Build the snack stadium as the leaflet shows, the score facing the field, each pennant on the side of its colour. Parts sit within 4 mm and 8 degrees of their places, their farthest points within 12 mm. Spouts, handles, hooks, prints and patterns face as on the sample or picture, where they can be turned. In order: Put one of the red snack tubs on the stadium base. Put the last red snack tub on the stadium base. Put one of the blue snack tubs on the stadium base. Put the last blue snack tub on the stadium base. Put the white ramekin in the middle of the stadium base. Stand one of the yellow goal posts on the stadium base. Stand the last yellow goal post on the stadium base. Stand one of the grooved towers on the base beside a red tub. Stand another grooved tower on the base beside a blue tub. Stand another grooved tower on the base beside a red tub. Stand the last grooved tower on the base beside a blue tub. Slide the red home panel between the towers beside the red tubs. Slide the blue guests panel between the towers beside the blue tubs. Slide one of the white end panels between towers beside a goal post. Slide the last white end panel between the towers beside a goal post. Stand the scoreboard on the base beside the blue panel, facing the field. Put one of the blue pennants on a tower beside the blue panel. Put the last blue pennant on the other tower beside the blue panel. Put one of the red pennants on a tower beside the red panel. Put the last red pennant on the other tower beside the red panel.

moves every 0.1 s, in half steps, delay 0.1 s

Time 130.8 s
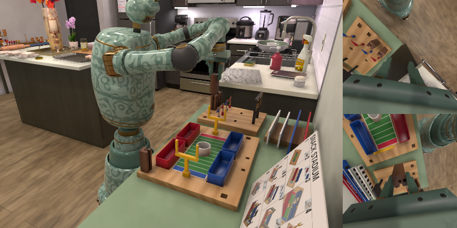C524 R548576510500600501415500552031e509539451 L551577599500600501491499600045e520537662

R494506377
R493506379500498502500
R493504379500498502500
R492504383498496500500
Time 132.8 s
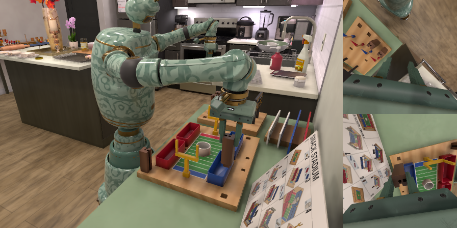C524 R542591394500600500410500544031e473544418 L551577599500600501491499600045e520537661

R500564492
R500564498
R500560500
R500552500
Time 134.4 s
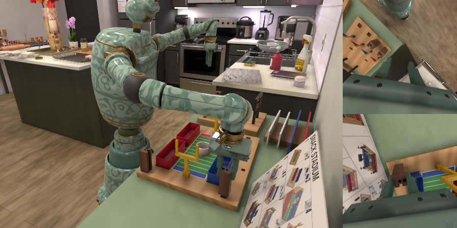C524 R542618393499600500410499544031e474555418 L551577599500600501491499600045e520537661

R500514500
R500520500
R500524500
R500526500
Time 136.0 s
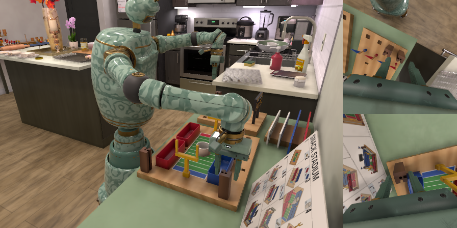C524 R542616393499600500410499544046e474555418 L559592575499600501529499596048e534545644

R490438533 L518564432498532500500e522560440
R485440562 L510562459497520497500
R482444586 L504556482
R479450598 L501542494
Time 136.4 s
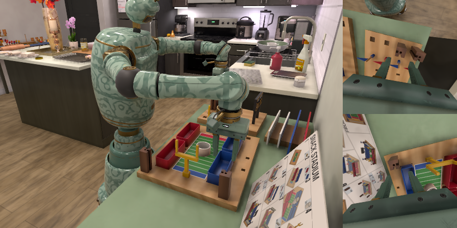C524 R540603401500600499410500544046e470550416 L563605563499600500548500588048e539556630

R478454602 L500522500
R478454602 L500506500
R478454602
R478454604 L498500501500502500500
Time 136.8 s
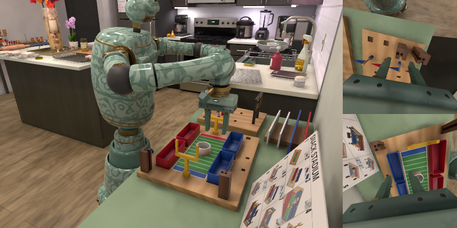C524 R536593423500600499410500544046e464547414 L563609562500600500548500588048e539560630

R478454602502498500500
R478452604
R478454604502500500500 L500498500
R480454602
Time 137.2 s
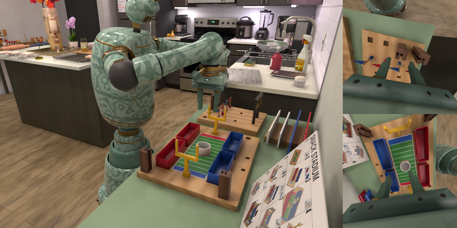C524 R531583445500600499410501543046e466544415 L563610563500600500549500587048e539561630

R480458594
R483466582
R489488557
R493510531
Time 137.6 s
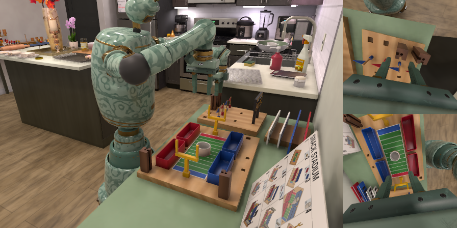C524 R527575463500600499410501544046e473540418 L563609563500600500549500587048e539560630

R497514514
hold
hold
hold
R498500500 L493486504
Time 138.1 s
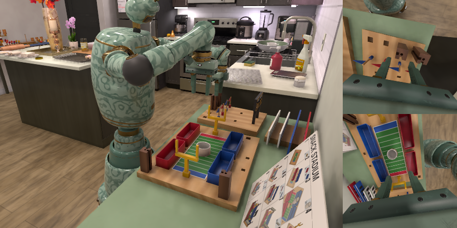C524 R527577466500600500410500544046e475541419 L563609563500600500549500587048e539560630

L488476509
L481478512
L478492513
L486508509
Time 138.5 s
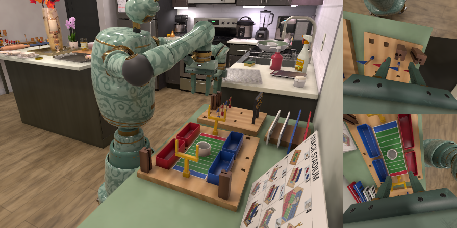C524 R527577466500600500410500544046e475541419 L561606564500600500549500587048e539558632

L495520503
L500516502
hold
hold
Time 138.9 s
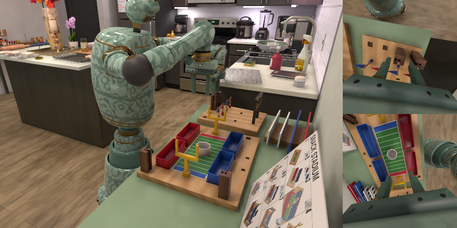C524 R527577466500600500410500544046e475542419 L559609565500600500549500587048e538560634

L498498500
L498500500
L498510500500500498500
L498522500
L498532500
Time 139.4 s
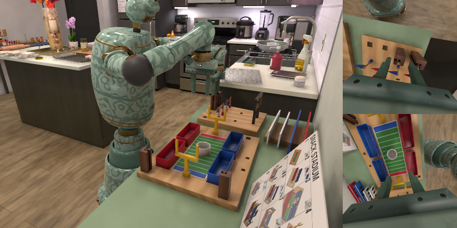C524 R527577466500600500410500543046e475541419 L559610565501600500549500587048e538560634

L500536500
L500528500
L498518500500500498460e497520497
L498508500500500498460
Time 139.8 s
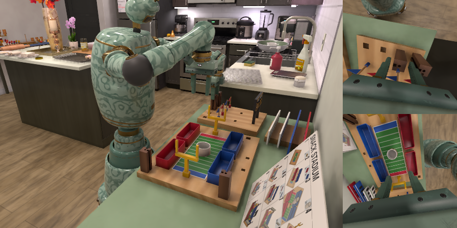C524 R527577466500600500410500543046e475542419 L559617565501600500549500587048e537564634

L498502500500500500460
L500500500500500500490
L500496500500500500490
L500482500500500500490
